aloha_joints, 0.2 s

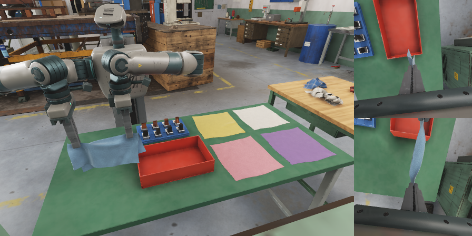R joints 103 34 -85 88 -80 102 -33, 648 -197 241, -1 0 -100, 100 -1 -1, 2. L joints 101 10 -83 76 98 -101 -22, 649 -15 242, 1 0 -100, 100 -1 1, 2. Torso joints 629. Base. Camera 1267 0 653, -83 23 -51, 28 96 -3
[1.770, 0.169, -1.447, 1.330, 1.715, -1.763, -0.390, 0.02, 1.790, 0.589, -1.491, 1.544, -1.389, 1.779, -0.579, 0.02, 0.629, 0.000, 0.000, 0.000]

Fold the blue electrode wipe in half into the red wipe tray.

[1.764, 0.283, -1.440, 1.400, 1.717, -1.780, -0.432, 0.00, 1.787, 0.479, -1.486, 1.499, -1.388, 1.766, -0.515, 0.01, 0.629, 0.000, 0.000, 0.000]
